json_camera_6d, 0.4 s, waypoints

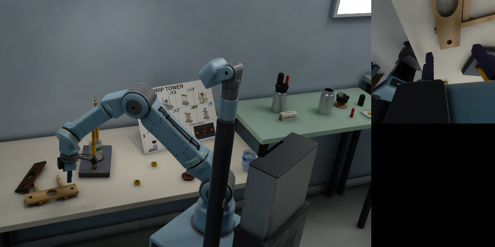R -448 213 1726, -14 88 46, -41 -47 78, 68. Base. Camera 1159, 6 -87 -49
{"arm": {"position": [-0.448, 0.213, 1.726], "rotation": [-0.900, 0.079, -0.429, -0.413, -0.472, 0.779], "gripper": 0.068}, "base": [0.000, 0.000, 0.000]}

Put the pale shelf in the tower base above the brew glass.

{"arm": {"position": [-0.514, 0.242, 1.722], "rotation": [-0.902, 0.166, -0.399, -0.428, -0.469, 0.773], "gripper": 0.068}, "base": [0.000, 0.000, 0.000]}
